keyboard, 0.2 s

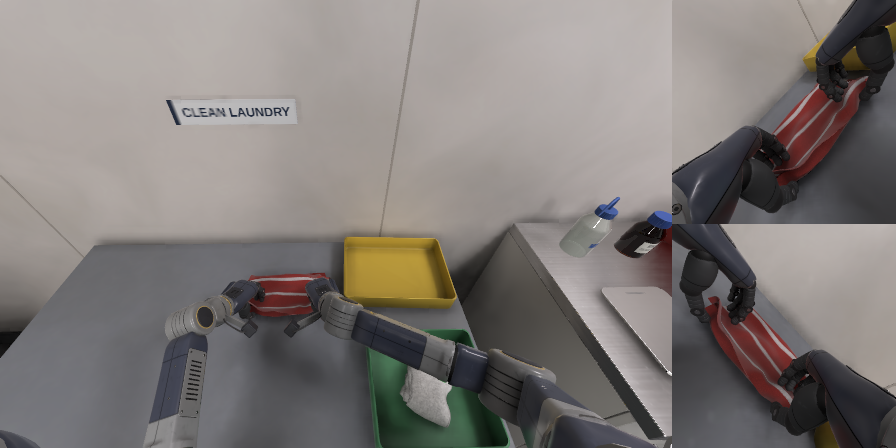R -56 690 389, -7 98 16, -38 -17 91, 25, tips 17 29 123, 21 69 125, 4 70 125, -13 65 122, -28 67 110. L -225 689 383, 5 98 17, -29 17 -94, 31, tips 16 -25 124, 21 -71 126, 4 -72 125, -13 -71 122, -27 -73 109. Base. Head 0 44. Camera 707, 0 69 72, 100 0 0

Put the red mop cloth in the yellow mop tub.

R> z3 ring 0 -1 0 L> z13 thumb -1 1 0
